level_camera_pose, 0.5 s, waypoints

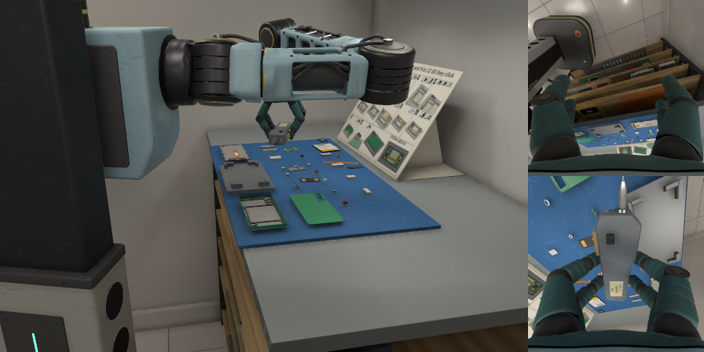R 39 263 1064, 3 99 16, -99 0 17, 32, tips 19 -22 131, 19 26 131, -19 24 131, -19 -22 131. L -487 252 1201, 25 97 -4, 17 0 99, 112, tips 19 66 131, 19 -66 131, -19 -66 131, -19 66 131. Base. Camera 401, 0 33 94, 100 1 0
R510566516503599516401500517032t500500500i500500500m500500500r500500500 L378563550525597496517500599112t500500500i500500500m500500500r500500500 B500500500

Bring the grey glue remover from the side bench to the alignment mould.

R505565519503599517401500517017t500521492i500467485m500468485r500530485
